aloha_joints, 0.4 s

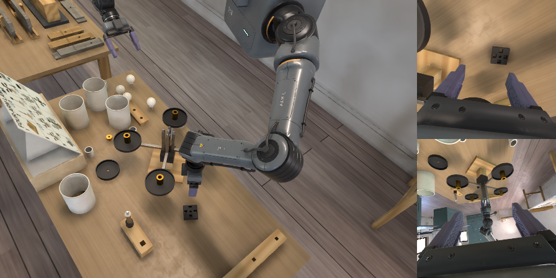R joints 78 61 -97 89 -62 45 14, 435 -253 389, -25 74 -62, -95 -31 0, 94. L joints 56 58 -104 108 -54 -29 115, 306 295 164, -1 0 -100, 31 95 0, 78. Torso joints 602. Base. Camera 557 813 1145, -30 -56 -77, -93 34 12
[0.981, 1.009, -1.808, 1.893, -0.935, -0.502, 2.008, 0.83, 1.367, 1.060, -1.692, 1.555, -1.087, 0.791, 0.238, 1.00, 0.602, 0.000, 0.000, 0.000]

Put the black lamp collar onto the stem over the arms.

[0.857, 0.923, -1.856, 1.573, -0.687, -0.405, 1.844, 0.83, 1.370, 1.061, -1.691, 1.557, -1.090, 0.792, 0.238, 1.00, 0.601, 0.000, 0.000, 0.000]
